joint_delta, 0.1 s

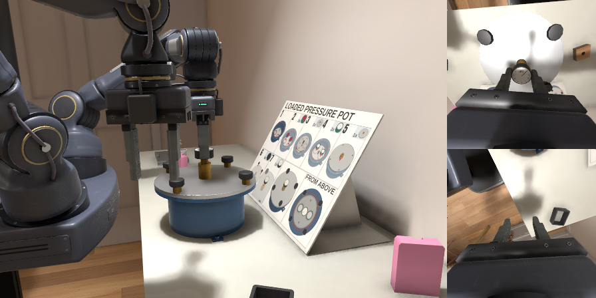R joints -42 -17 -52 120 -35 71 109, 281 -360 193, 0 0 -100, 96 -28 0, 47. L joints -15 63 59 82 -59 87 -102, 388 -129 167, 0 0 -100, 10 100 0, 41. Torso joints 465. Base. Camera 288 -844 327, 19 96 -21, 98 -21 -3

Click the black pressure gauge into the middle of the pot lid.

R500500501497501503499500 L503512490510492483505490 T499 B500500500
